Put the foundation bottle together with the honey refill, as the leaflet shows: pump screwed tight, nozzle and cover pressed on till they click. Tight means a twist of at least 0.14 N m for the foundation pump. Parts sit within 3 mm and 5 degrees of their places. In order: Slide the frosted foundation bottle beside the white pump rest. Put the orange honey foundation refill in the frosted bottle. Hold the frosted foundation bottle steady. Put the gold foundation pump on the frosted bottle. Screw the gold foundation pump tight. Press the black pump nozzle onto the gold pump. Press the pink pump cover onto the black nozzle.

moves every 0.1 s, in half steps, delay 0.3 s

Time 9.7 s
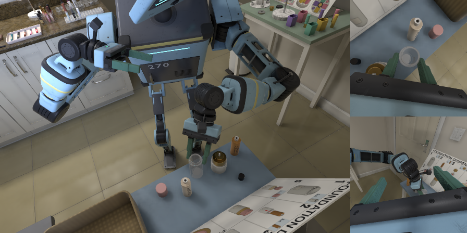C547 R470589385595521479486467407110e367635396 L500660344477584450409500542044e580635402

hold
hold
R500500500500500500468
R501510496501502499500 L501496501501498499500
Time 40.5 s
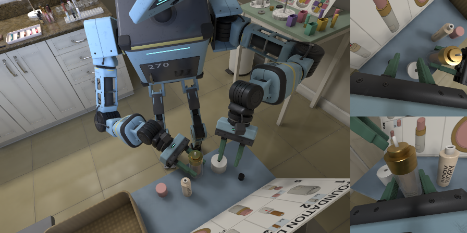C547 R504666341578528445442500418046e403679414 L526655337479585451409501540040e598617411

L528536500501432501500
L520528500501448501500
L510518502500464500500
L504510501
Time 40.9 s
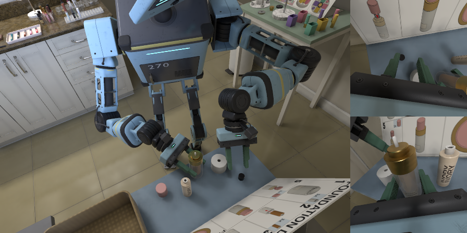C547 R504666341578528445442500418046e403679414 L534663337508584447401500485040e594620408

hold
L500500500500500500500
L500500500
L501502499
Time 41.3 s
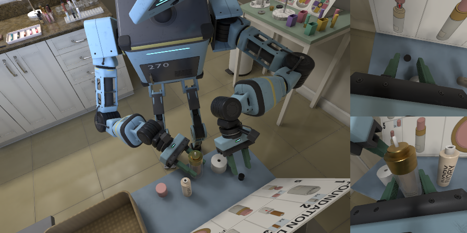C547 R504666341579528445442500418046e403679414 L537667337522584451409499458040e590623405

L501512496501498499500
L504522493
L503530492e496506499
L503534494
L501530496500500500500
